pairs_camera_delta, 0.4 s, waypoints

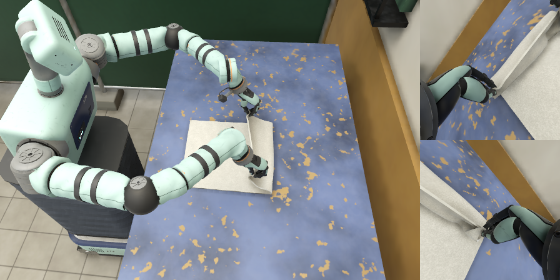R 145 110 1014, -5 56 83, 98 17 -5, 0, tips 15 35 103, 18 49 106, 5 45 104. L 140 -101 1140, -5 55 83, -98 -18 6, 0, tips 13 -39 102, 19 -47 105, 2 -43 103. Base. Camera 979, -4 -57 -82

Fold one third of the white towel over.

R: position x=-16 y=+13 z=+25 rotation rx=+0.6 ry=-2.4 rz=+1.7 thumb thumb_x=+4 thumb_y=+34 thumb_z=-21 index index_x=-2 index_y=-27 index_z=-15 middle middle_x=-1 middle_y=-11 middle_z=-6 | L: position x=-20 y=+18 z=+32 rotation rx=+0.2 ry=-2.7 rz=+1.3 thumb thumb_x=+5 thumb_y=-29 thumb_z=-20 index index_x=-3 index_y=+24 index_z=-13 middle middle_x=+2 middle_y=+7 middle_z=-4
